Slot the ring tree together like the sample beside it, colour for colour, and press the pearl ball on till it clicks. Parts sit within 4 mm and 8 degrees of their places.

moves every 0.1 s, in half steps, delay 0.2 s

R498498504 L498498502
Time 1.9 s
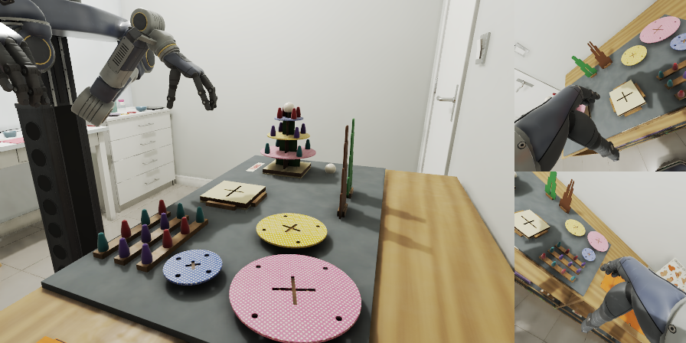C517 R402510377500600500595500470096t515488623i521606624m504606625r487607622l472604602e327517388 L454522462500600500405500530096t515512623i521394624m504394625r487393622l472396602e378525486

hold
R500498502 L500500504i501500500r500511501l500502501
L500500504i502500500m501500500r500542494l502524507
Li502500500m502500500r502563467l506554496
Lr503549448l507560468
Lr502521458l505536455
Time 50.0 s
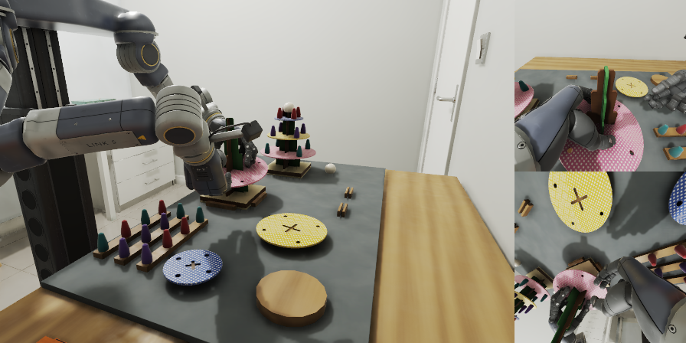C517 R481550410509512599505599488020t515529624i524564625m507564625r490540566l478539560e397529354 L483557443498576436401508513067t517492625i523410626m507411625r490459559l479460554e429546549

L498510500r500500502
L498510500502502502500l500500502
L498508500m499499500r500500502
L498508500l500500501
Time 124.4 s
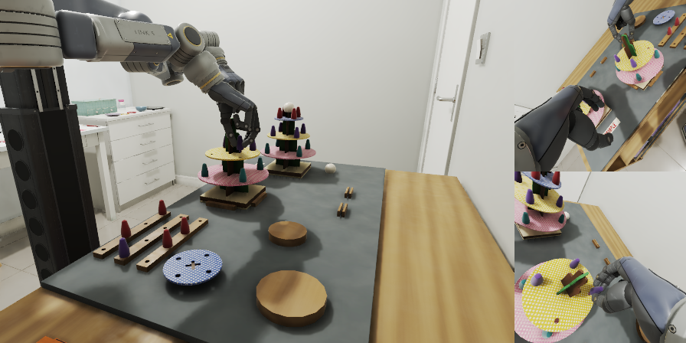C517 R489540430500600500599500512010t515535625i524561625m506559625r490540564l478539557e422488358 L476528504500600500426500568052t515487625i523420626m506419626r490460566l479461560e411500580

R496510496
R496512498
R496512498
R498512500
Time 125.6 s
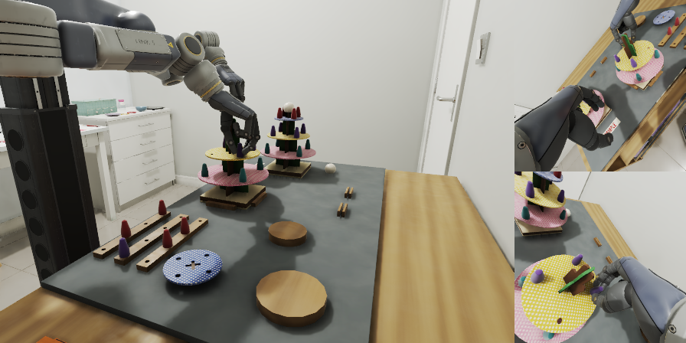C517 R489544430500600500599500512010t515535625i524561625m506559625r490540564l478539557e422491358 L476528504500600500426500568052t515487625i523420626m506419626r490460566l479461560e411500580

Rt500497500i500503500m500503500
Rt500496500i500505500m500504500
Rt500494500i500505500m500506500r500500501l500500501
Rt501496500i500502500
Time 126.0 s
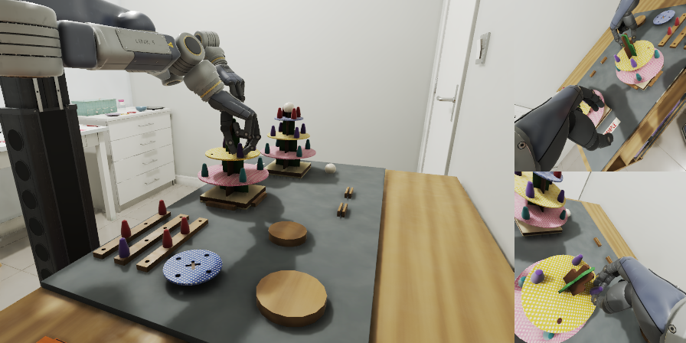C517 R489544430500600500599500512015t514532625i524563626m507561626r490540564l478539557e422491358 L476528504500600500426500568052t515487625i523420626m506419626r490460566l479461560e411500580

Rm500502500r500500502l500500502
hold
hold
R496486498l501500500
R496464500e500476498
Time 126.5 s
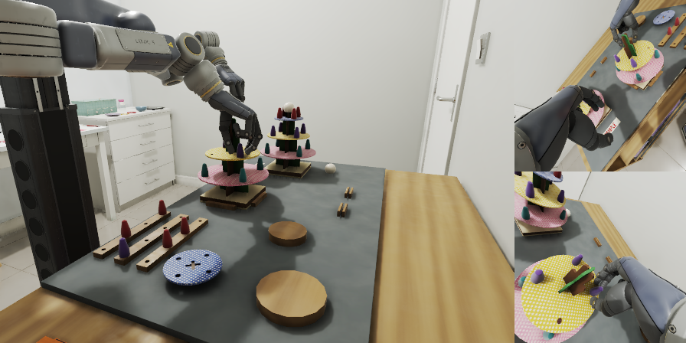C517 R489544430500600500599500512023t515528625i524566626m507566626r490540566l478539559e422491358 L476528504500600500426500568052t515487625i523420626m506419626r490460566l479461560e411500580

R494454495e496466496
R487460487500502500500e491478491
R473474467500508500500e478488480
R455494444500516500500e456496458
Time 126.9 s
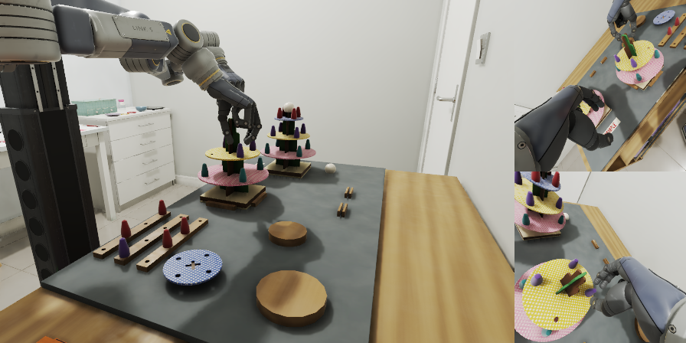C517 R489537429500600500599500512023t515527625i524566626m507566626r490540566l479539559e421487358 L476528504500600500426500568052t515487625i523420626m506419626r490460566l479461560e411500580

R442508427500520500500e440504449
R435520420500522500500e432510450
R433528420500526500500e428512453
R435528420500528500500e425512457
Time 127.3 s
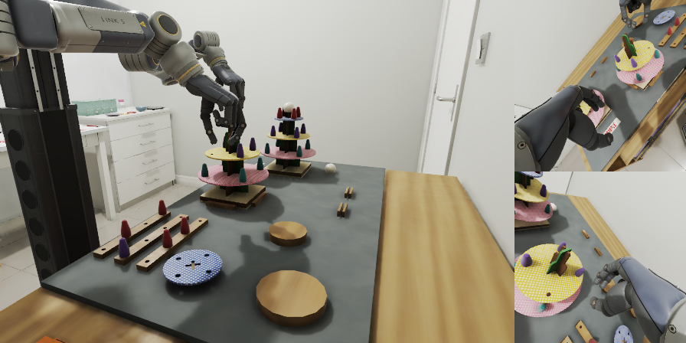C517 R479536416501600500600499500023t515527625i524566626m507566626r490540566l479539559e412486350 L476528504500600500426500568052t515487625i523420626m506419626r490460566l479461560e411500580

R437530422500528502500e421512463
R437532422500528502500e417514467
R437532422500528500500e416516475
R437534422500528500500e410516478
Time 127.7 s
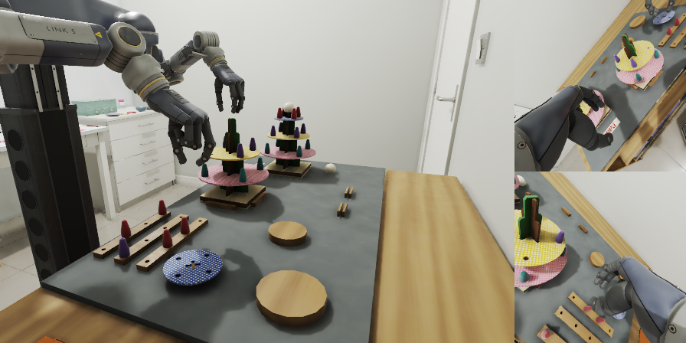C517 R465543399500600500598500479023t515527625i524566626m507566626r490540566l479539559e395488340 L476528504500600500426500568052t515487625i523420626m506419626r490460566l479461560e411501580

R437538422500526502500e409516486
R438538424498524502500
R440542428500524500500
R446546433500522500500e413520504
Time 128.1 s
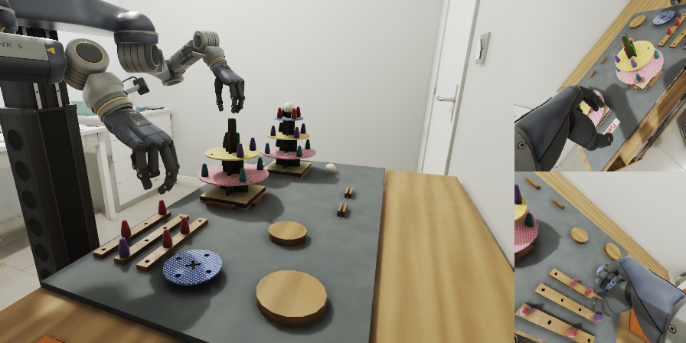C517 R452551382500600500591500459023t515527625i524566626m507566626r490540566l479539559e375492335 L476528504500600500426500568052t515487625i523420626m506419626r490460566l479461560e411500580

R458546450500516500500e439516509
R476544474498508502500
R491532491498504500500
R498514498500502500500
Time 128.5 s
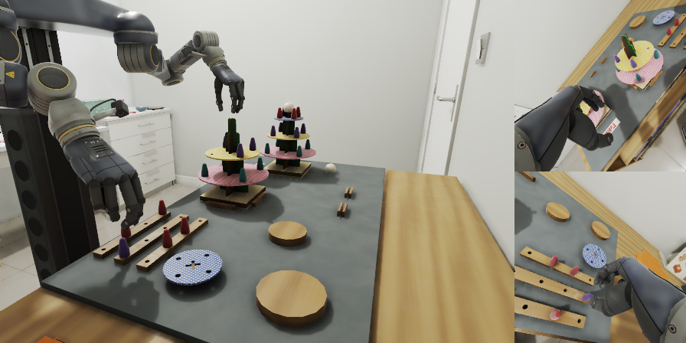C517 R441561369500600500585500447023t515527625i524566626m507566626r490540566l479539559e357497336 L476528504500600500426500568052t515487625i523420626m506419626r490460566l479461560e411501580

hold
hold
hold
hold
hold
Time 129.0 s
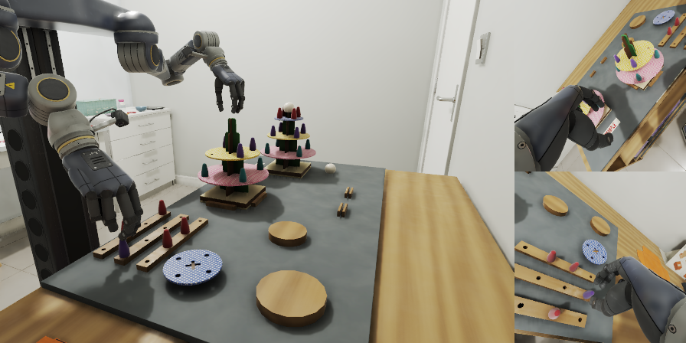C517 R441564368500600500584500446023t515527625i524566626m507566626r490540566l479539559e356499336 L476528504500600500426500568052t515487625i523420626m506419626r490460566l479461560e411500580

hold
R500500502
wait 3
R498510500
R498524500
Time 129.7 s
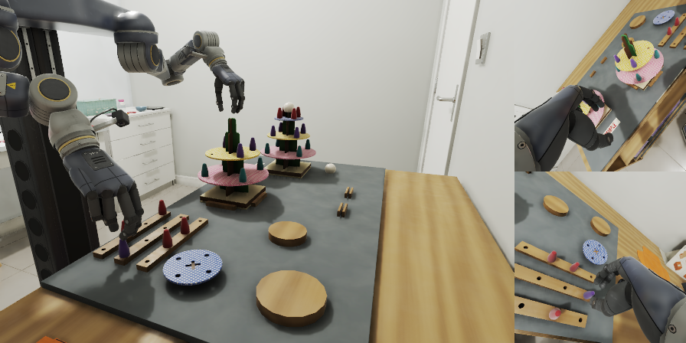C517 R441564369500600500584500446023t515527625i524566626m507566626r490540566l479539559e356499336 L476528504500600500426500568052t515487625i523420626m506419626r490460566l479461560e411500580

R498532500
R498532500t500506500i500495500m500495500
R498526502i500494500m500494500
R498518502t500507500i500494500m500494500
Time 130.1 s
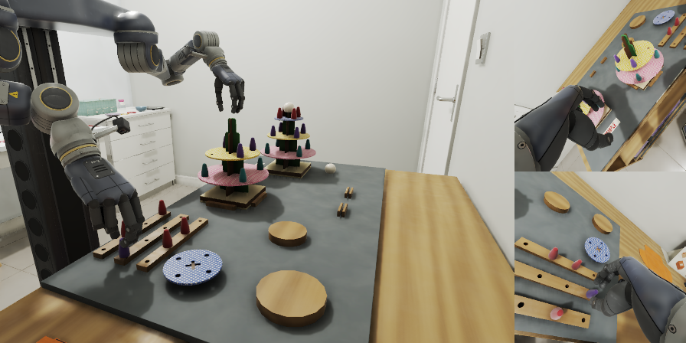C517 R441568369500600500584500446023t515527625i524566626m507566626r490540566l479539559e356502337 L476528504500600500426500568052t515487625i523420626m506419626r490460566l479461560e411500580

Rt500506500i500494500m500494500e504502500
Rt500501500i500494500m500499500
Rt500504498i500498499m500498499
R498502500r500500499l500500499
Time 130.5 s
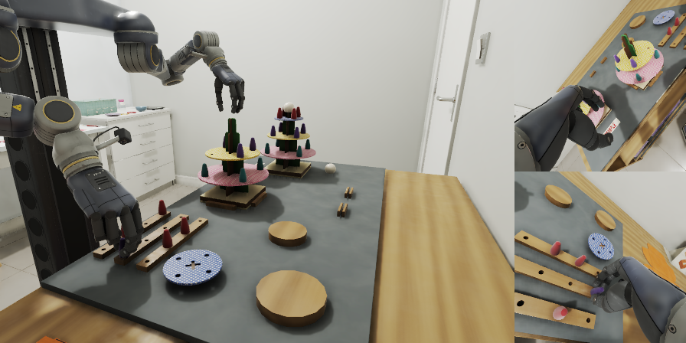C517 R441573369500600500584500446011t515533625i524559626m507559626r490540566l479539559e356505337 L476528504500600500426500568052t515487625i523420626m506419626r490460566l479461560e411500580

Ri499500499r500501498
Rl500500499
R498496500
R498484500500502500500
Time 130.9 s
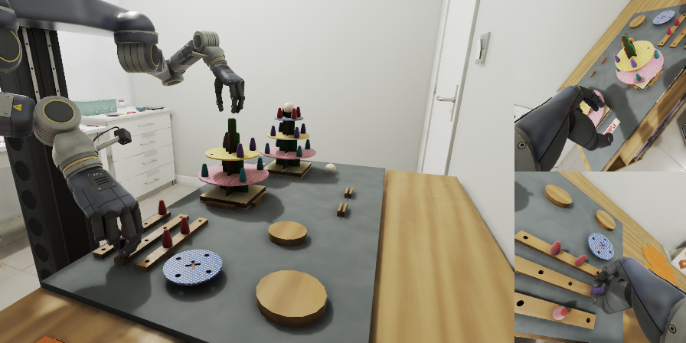C517 R441573369500600500584500446010t515533625i524559625m507559626r490540565l479539559e356505337 L476528504500600500426500568052t515487625i523420626m506419626r490460566l479461560e411500580

R500468504
R510454523500508500500
R518448546498514500500e571502492
R526446565498518500500e608510500
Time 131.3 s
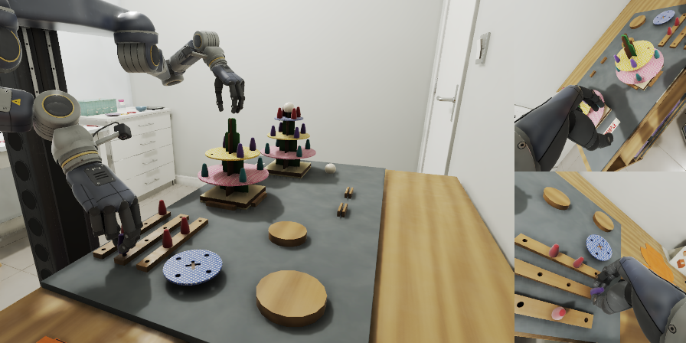C517 R441570369500600500584500445011t515533624i524559626m507559626r490541564l479539558e356503337 L476528504500600500426500568052t515487625i523420626m506419626r490460566l479461560e411500580

R534448575500522500500e633516512
R537452584500524500500e648522529
R537454584500526500500e651512545
R535456583500526500500e650476557
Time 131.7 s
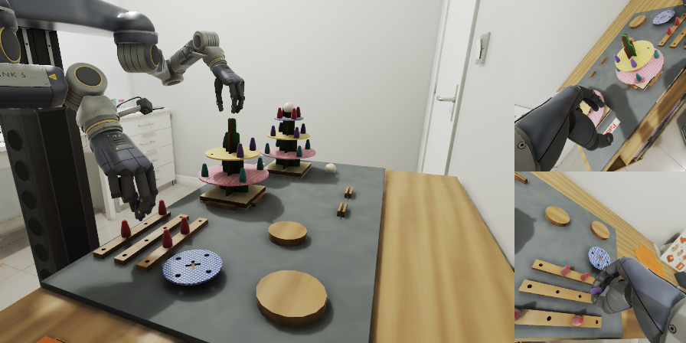C517 R447558382500600500576500435011t515533624i524559626m507559626r490541564l479539558e378505337 L476528504500600500426500568052t515487625i523420626m506419626r490460566l479461560e412501580

R535456585500526500500e645440569
R536458588500528500500e631424580
R536460588500528500500e613418590
R534460587500526500500e592420596 Le502502500
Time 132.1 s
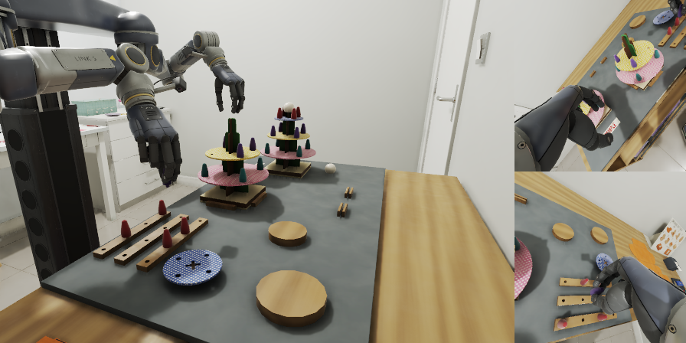C517 R454550398500600500563500423011t515533624i524559626m507559626r490541564l479539558e410501349 L476528504500600500426500568052t515487625i523420626m506419626r490460566l479461560e411501580

R534462587500526500500e574424599
R536466588500524500500e557424601
R537470584500522500500e543426606
R532482573500518500500e528440595
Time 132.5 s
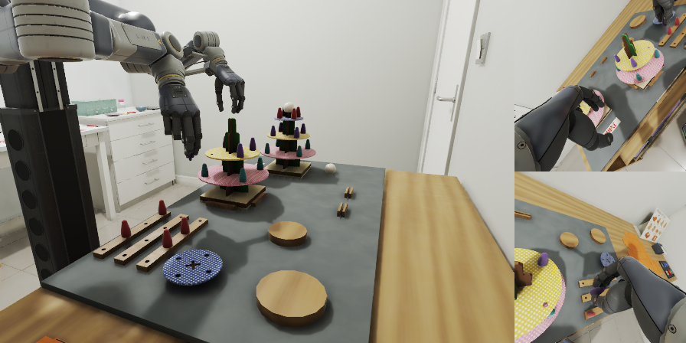C517 R463540419500600499544500410011t515533624i524559626m507559626r490541564l479539558e431484370 L476528504500600500426500568052t515487625i523420626m506419626r490460566l479461560e411501580

R523494558502512500500e515456576
R513512533502506498500e508474549
R503524510e502486522
R498518500500502500500e501494510
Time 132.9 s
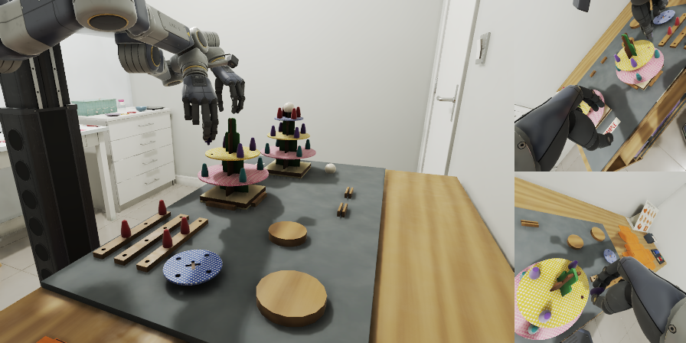C517 R471536436499600499531499405011t515533624i524559626m507559626r490541564l479539558e437470391 L476528504500600500426500567052t515487625i523420626m506419626r490460566l479461560e411501580

hold
hold
hold
hold
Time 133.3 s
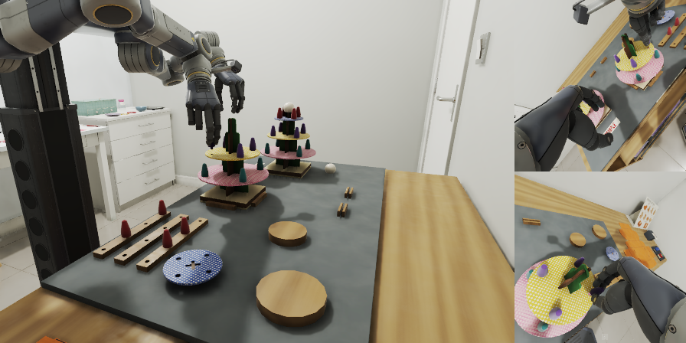C517 R471539437500600499529499404011t515533624i524559626m507559626r490541564l479539558e438468394 L476528504500600500426500568052t515487625i523420626m506419626r490460566l479461560e412501580

hold
hold
R496500498
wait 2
R498498498
hold
R498504498
R498510500
R498514500
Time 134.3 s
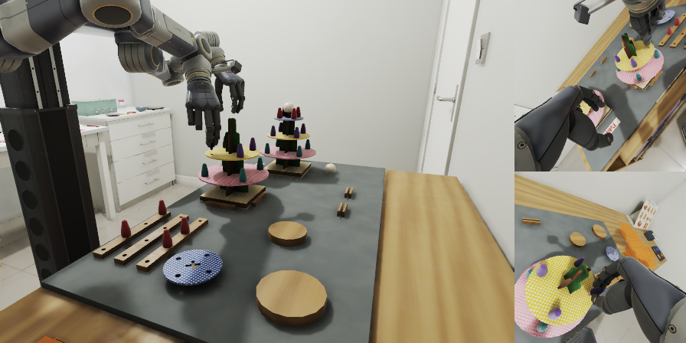C517 R471540437500600499529499404011t515533624i524559626m507559626r490541564l479539558e438468394 L476528504500600500426500568052t515487625i523420626m506419626r490460566l479461560e411501580

R498512500
R498512500
R498510500
R498506498
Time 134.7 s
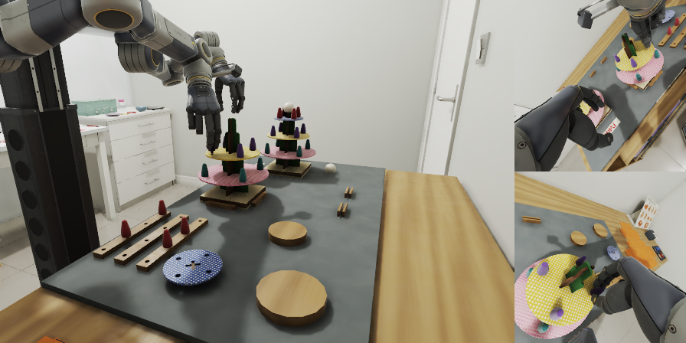C517 R472542437500600499529499404011t515533624i524559626m507559626r490541564l479539558e438470394 L476528504500600500426500568052t515487625i523420626m506419626r490460566l479461560e411501580

hold
hold
hold
Rt500502500i500499500
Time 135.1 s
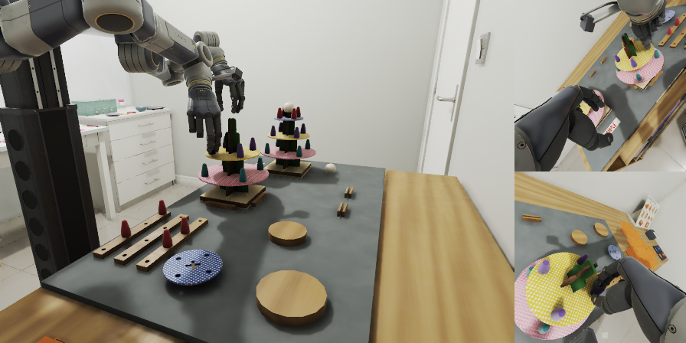C517 R472544437500600499529499404011t515533624i524559626m507559626r490541564l479539558e439471394 L476528504500600500426500568052t515487625i523420626m506419626r490460566l479461560e411501580

Rt499500500i500499500m500499500
Rt500499500i500502500m500502500
Rt500497500i500503500m500503500
Rt500496500i500505500m500504500
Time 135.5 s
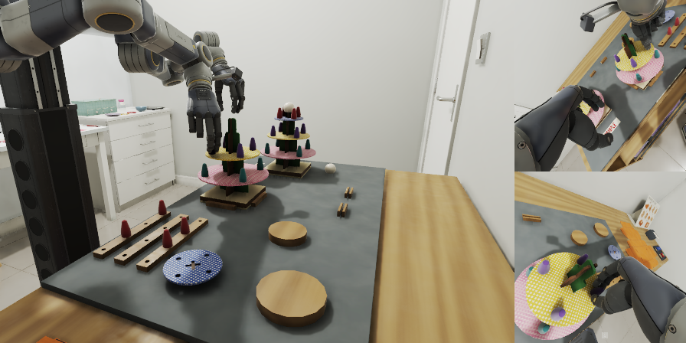C517 R472544437500600499529499404012t515532625i524559626m507559626r490541564l479539558e439471394 L476528504500600500426500568052t515487625i523420626m506419626r490460566l479461560e411501580

Rt500496500i500506500m500506500r500500501
R496500500i500504500l500500501
Rm500502500r500500501
Rr500500501
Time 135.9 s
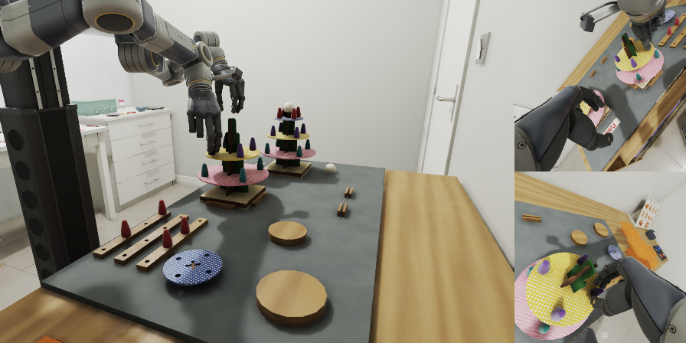C517 R472544437500600499529499404022t515528625i524565626m507565626r490541564l479539558e439471394 L476528504500600500426500568052t515487625i523420626m506419626r490460566l479461560e411501580

hold
R498486500
R498462500
R497452492500498500500t500493500i500507500m500507500e489468489
R496460480500494500500t500484500i500515500m500516500
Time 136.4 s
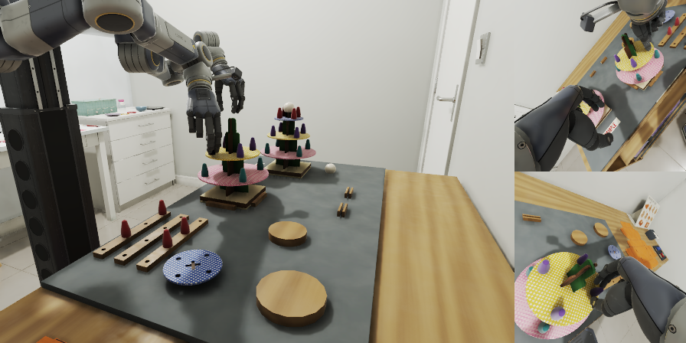C517 R472543437500600499529499404023t515528625i524566626m507566626r490541565l479539559e438471394 L476528504500600500426500568052t515487625i523420626m506419626r490460566l479461560e411501580

R498478458500488500500t500478500i500522500m500522500
R499500426502480500500t500475499i500525499m500525499
R500516404502474498500t500475498i500522499m500525499e458486410
R499526396500470498500e448488407
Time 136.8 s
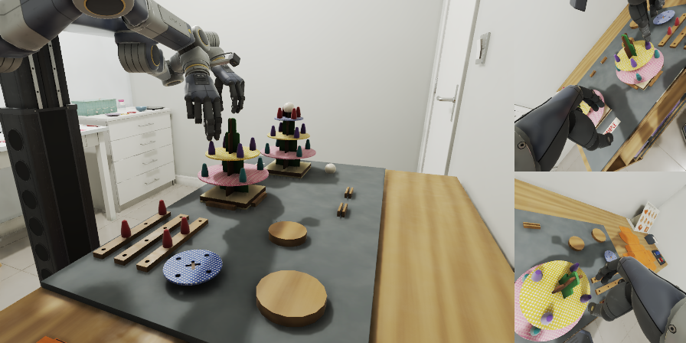C517 R472535433500600499534499406053t515513625i524581626m507581626r490541565l479539559e435465389 L476528504500600500426500568052t515487625i523420626m506419626r490460566l479461560e411501580

R497532395500466500500i500508499e440494406
R499534398500464500500e432500408
R499534398500464500500e425502415
R499536398500464500500e420506423
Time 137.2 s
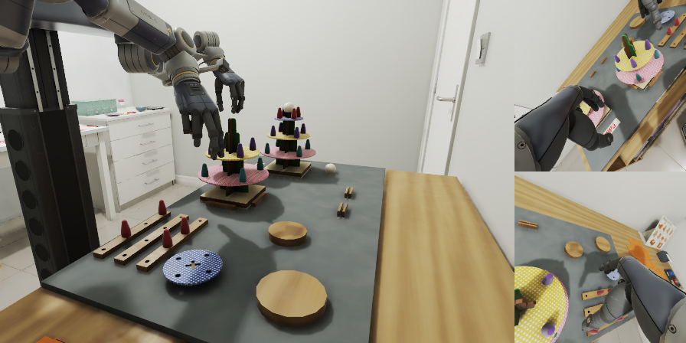C517 R472540411500600500554500416096t515489623i524604625m507606625r490541565l479539559e424463368 L476528504500600500426500568052t515487625i523420626m506419626r490460566l479461560e411501580

R499538398500464498500e416510428
R499540400500464498500e412530430
R499542400500464500500e411546436
R499544400500466500500e418538451
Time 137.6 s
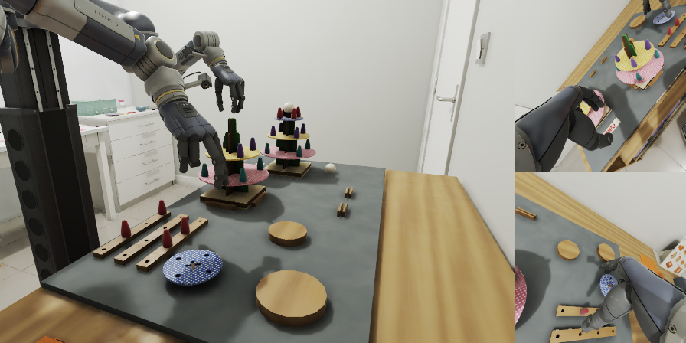C517 R473549389500600500575500434096t515488623i524606624m507606625r490541565l479539559e407464351 L476528504500600500426500568052t515487625i523420626m506419626r490460566l479461560e411501580

R500546406500468498500e435524468
R500550414500472498500
R500548434500478500500
R499544464500486500500
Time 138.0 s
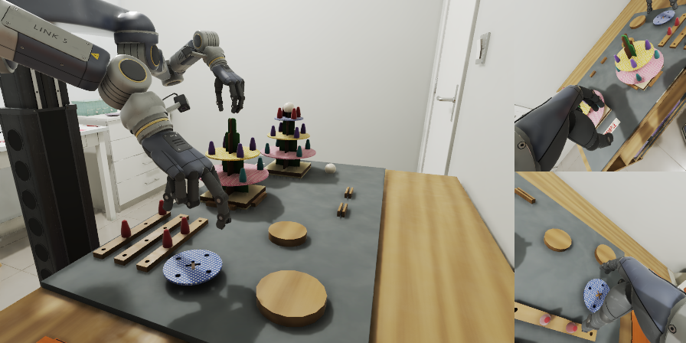C517 R473559367500600500589501455096t515488623i524606624m507606625r490541565l479539559e390471340 L476528504500600500426500568052t515487625i523420626m506419626r490460566l479461560e411501580

R499532486
R498514496
hold
R498498502
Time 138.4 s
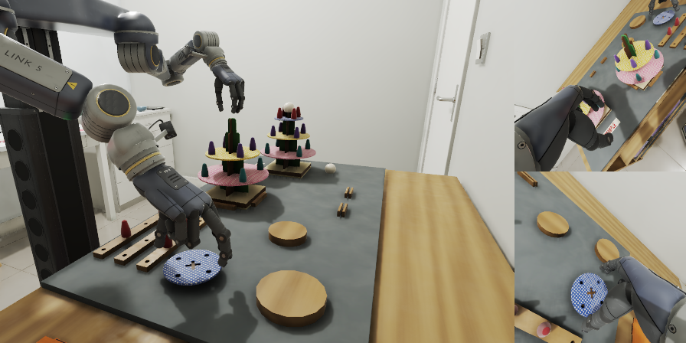C517 R473568357500600501594501466096t515488623i524606624m507606625r490541565l479539559e386477338 L476528504500600500426500568052t515487625i523420626m506419626r490460566l479461560e411501580

hold
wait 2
R500498502
hold
R500498502
